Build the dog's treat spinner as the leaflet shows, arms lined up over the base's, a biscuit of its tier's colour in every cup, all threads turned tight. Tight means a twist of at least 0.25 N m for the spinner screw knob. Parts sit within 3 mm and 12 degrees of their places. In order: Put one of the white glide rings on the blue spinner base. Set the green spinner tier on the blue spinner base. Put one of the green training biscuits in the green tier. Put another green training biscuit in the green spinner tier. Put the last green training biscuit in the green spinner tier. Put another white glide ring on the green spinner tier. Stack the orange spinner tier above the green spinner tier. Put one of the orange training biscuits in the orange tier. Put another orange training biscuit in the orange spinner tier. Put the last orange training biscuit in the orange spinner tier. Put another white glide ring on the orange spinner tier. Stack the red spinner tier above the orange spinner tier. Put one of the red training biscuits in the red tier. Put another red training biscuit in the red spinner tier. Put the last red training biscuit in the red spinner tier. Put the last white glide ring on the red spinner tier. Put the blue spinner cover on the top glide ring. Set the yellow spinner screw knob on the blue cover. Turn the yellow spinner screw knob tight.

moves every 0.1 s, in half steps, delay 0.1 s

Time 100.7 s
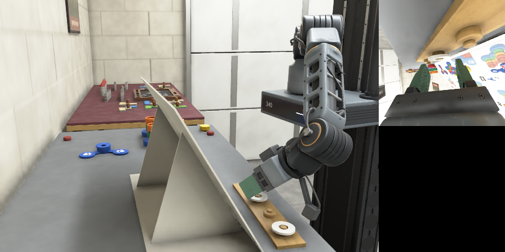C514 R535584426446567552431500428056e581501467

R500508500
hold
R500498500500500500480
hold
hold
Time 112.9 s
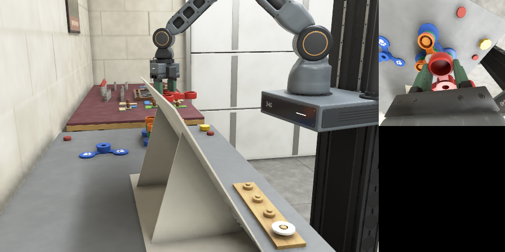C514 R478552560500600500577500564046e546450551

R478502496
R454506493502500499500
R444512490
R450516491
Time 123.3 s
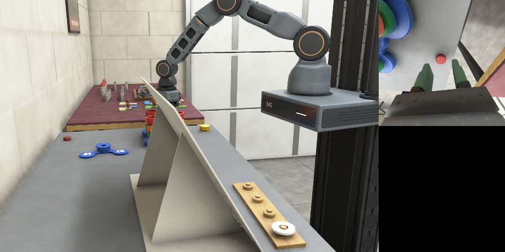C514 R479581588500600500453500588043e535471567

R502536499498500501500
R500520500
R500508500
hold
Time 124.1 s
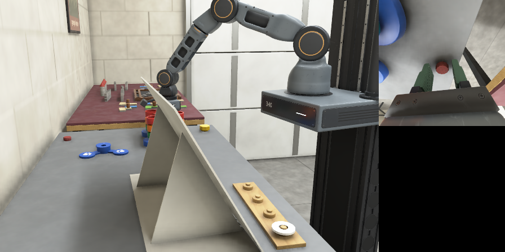C514 R479589587500600499453501588039e533476568

hold
hold
hold
hold
R500470500
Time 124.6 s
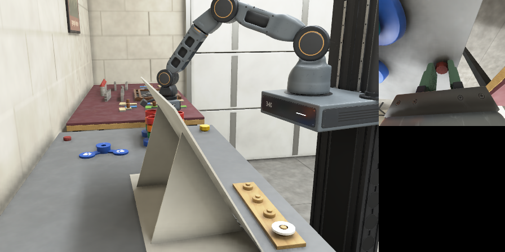C514 R479589587500600499453501588027e533476568

R499438498503500501500
R495406489503498501500
R489392474500496500500
R474394452499490498500
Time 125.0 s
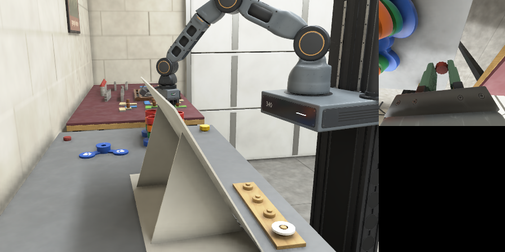C514 R478572585499600500452499588027e538464565

R463414428499484498500
R449446409500480500500
R447474401500480500500
R456498418500484500500
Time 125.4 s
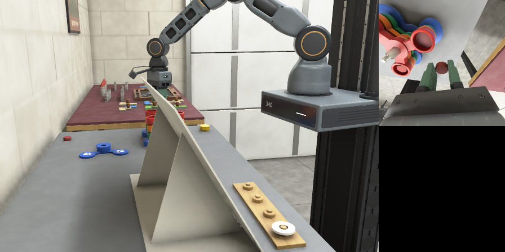C514 R470559570499600500443499582027e539460557

R469510441500488500500
R485512471
R494506492500498500500
hold
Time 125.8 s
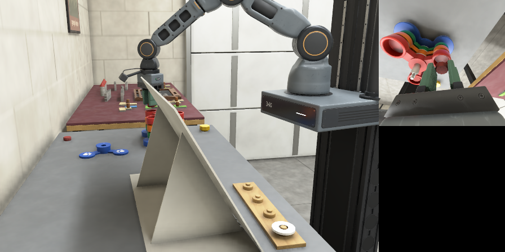C514 R465561560500600501437499578027e536463551

R501500502
hold
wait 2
R499512498
R499524498499498498500
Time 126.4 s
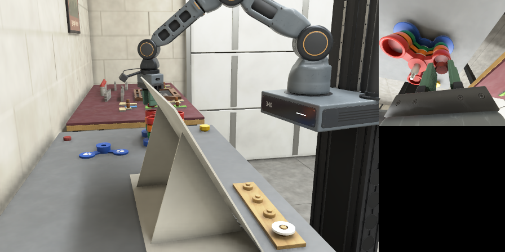C514 R465562560500600501437499578027e535464551

R499528498
R499520498
R502512499
R500504500500500500503
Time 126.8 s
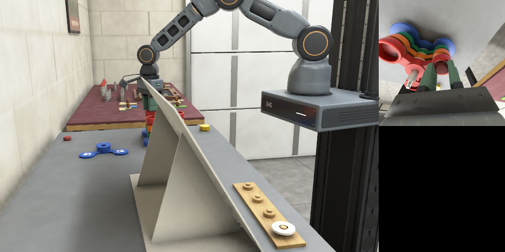C514 R465566559501600500436500577027e534467551

hold
hold
hold
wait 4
R498474511502492499513
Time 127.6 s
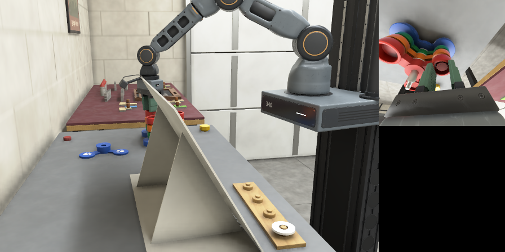C514 R465566560501600500436500577030e533467551

R495448528505480497500
R487432562512456492500
R481438588517438486500
R479448590518438488500
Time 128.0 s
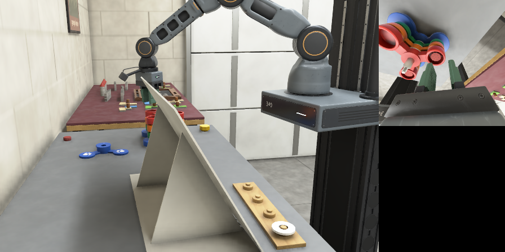C514 R463558566503600504425499566032e535465553

R484464569515452490500
R492480537509472496500
hold
hold
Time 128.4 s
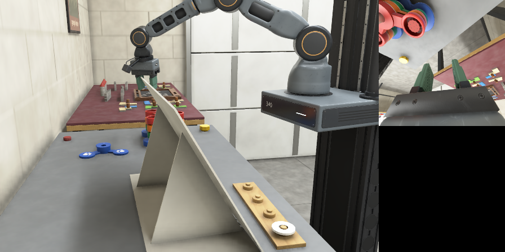C514 R460549580506599516407500536043e534468557

R500500500500500500500
hold
hold
B501500501
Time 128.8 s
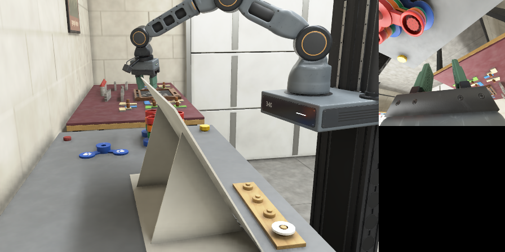C514 R460549580506599516406500535043e534467557

B507500507
B519500518
B533501532
R497504495 B546502544
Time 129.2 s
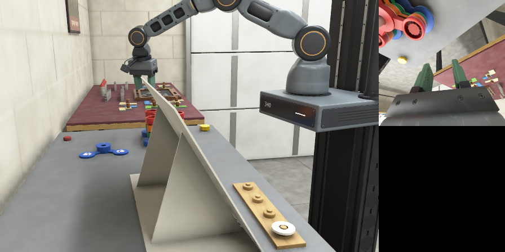C514 R456549576505599516406500533043e531467554

R497502495 B555503553
B561503557
R499500498 B564503560
B563503558
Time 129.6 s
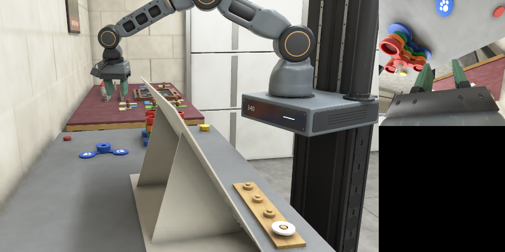C514 R431550538503599517402500517043e506468525

B559503555
B553503549
B542502538
B530501526
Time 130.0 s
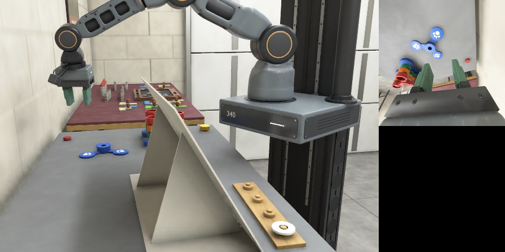C514 R413550499500599517400500502043e490468500

R502498503 B514500511
R503498508
R502498506
hold
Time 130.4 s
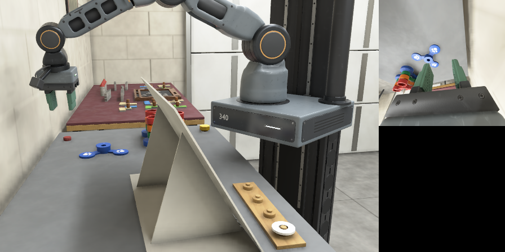C514 R410550491500599517400500499043e488468496

hold
hold
hold
hold
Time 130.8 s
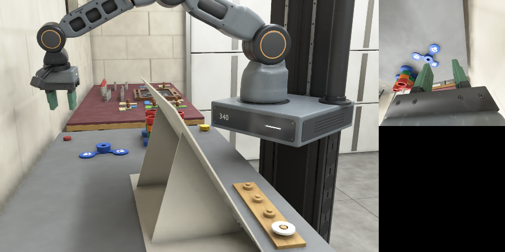C514 R410550491500599517400500499043e488468496

R491510526504488499500
R480522555509472499500
R467534583513458501500
R460540600517450503500
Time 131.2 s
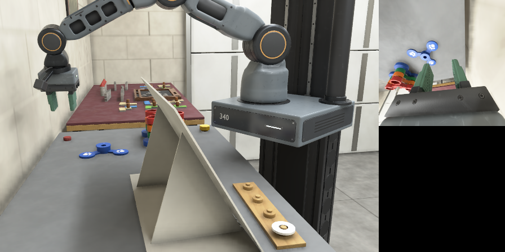C514 R408552496498598520401500490043e487469498

R460544608518446505500
R458544609517446508500
R458540602516448509500
R459538596514450510500
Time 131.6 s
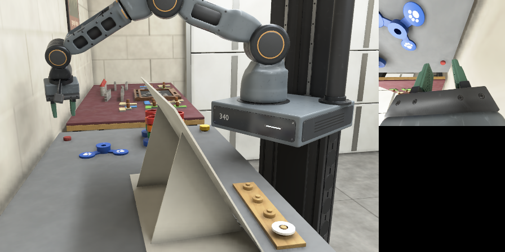C514 R400561517486595528411501454043e483475506

R461538592512450511500
R462538594511452512500
R463538591511454512500
R466538584509456513500
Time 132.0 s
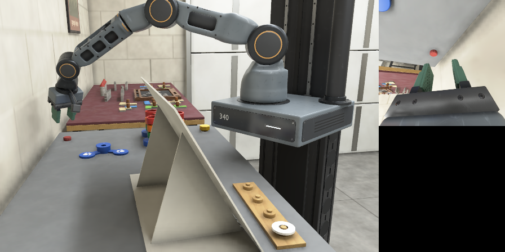C514 R392569537470591528433500426043e481482516

R470540566508464512500
R480536545506474508500
R489524522
hold
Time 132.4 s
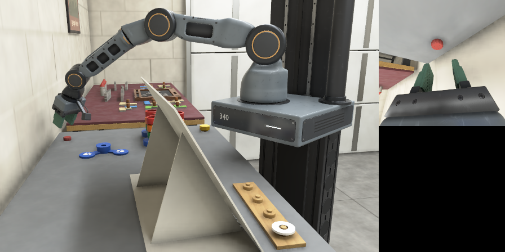C514 R386577551457587523454501411043e480492524

hold
hold
hold
R501522497498498501500
R503542498
